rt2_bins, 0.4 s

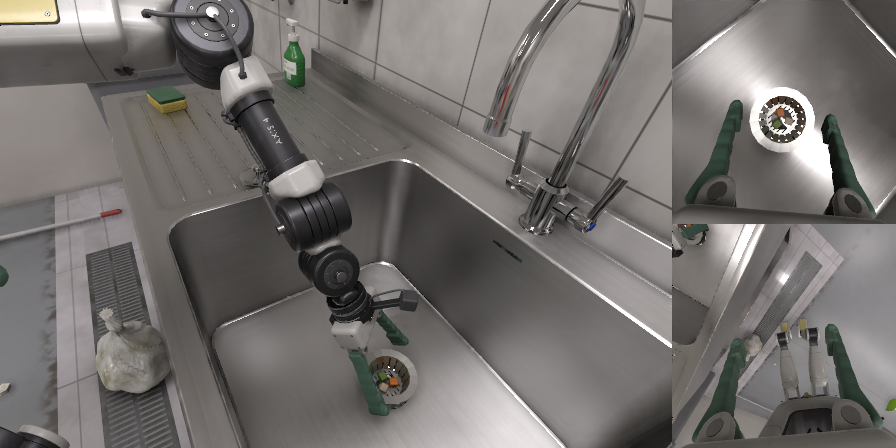R 431 48 1065, 0 0 -100, 0 -100 0, 124. L 753 360 663, 49 -6 -87, -12 -99 0, 124. Camera 725 0 1276, -17 75 -63, 97 26 4

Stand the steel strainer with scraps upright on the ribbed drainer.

0 128 128 128 128 128 128 0 129 127 117 128 128 128 0
